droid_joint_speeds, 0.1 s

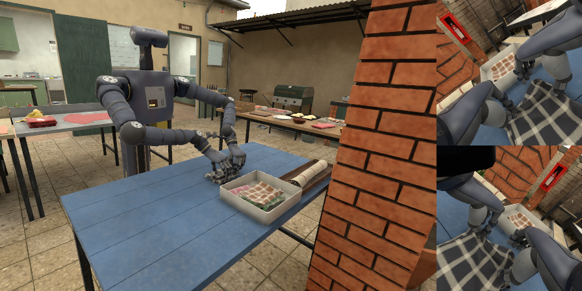R joints 65 16 -98 97 15 -65 91, 533 68 51, 16 16 -98, 96 20 19, 56, tips 15 11 124, 21 82 125, 4 83 125, -12 83 122, -27 85 109. L joints 63 51 -93 105 28 -37 66, 547 153 40, 8 -18 -98, -94 31 -14, 0, tips 16 -36 125, 21 -50 126, 9 -51 127, -13 -47 121, -27 -49 109. Torso joints 724. Base. Camera 1106 -750 529, -56 76 -32, 79 61 4

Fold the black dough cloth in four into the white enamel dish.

[-0.08, -0.05, -0.02, -0.10, -0.08, 0.05, 0.02, 0.41, 0.000, 0.000, 0.000, 0.000, 0.000, 0.000, 0.000, 0.000, 0.000, 0.000, 0.000, 0.000, 0.000, 0.000, 0.000, 0.00, 0.01, 0.00, 0.00, 0.00, 0.00, 0.00, 1.00, 0.000, 0.000, 0.000, 0.000, 0.000, 0.000, 0.000, 0.000, 0.000, 0.000, 0.000, 0.000, 0.000, 0.000, 0.000, 0.000, 0.000, 0.000, 0.00]
